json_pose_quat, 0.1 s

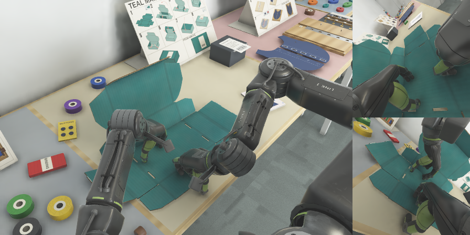R 377 98 -2, 7 0 -100, 100 0 7, 30, tips 16 16 107, 16 78 108, 6 44 74, -10 40 66, -21 39 60. L 521 112 19, 14 3 -99, -32 95 -2, 56, tips 14 -12 125, 24 -82 126, 6 -83 125, -10 -40 66, -21 -39 59. Base. Camera 26 482 669, 56 -52 -65, -67 -74 2
{"right": {"position": [0.377, 0.098, -0.002], "rotation": [0.025, 0.707, 0.707, 0.024], "gripper": 0.030, "thumb": [0.016, 0.016, 0.107], "index": [0.016, 0.078, 0.108], "middle": [0.006, 0.044, 0.074], "ring": [-0.010, 0.040, 0.066], "little": [-0.021, 0.039, 0.060]}, "left": {"position": [0.521, 0.112, 0.019], "rotation": [0.069, -0.160, 0.985, 0.002], "gripper": 0.056, "thumb": [0.014, -0.012, 0.125], "index": [0.024, -0.082, 0.126], "middle": [0.006, -0.083, 0.125], "ring": [-0.010, -0.040, 0.066], "little": [-0.021, -0.039, 0.059]}, "base": [0.000, 0.000, 0.000]}

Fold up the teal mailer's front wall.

{"right": {"position": [0.390, 0.098, -0.004], "rotation": [0.025, 0.707, 0.706, 0.024], "index": [0.016, 0.078, 0.107], "middle": [0.006, 0.044, 0.075], "ring": [-0.010, 0.040, 0.067]}, "left": {"position": [0.514, 0.114, -0.004], "rotation": [0.057, -0.156, 0.986, 0.010], "gripper": 0.061, "thumb": [0.023, -0.009, 0.126], "index": [0.028, -0.086, 0.126], "little": [-0.021, -0.039, 0.060]}}
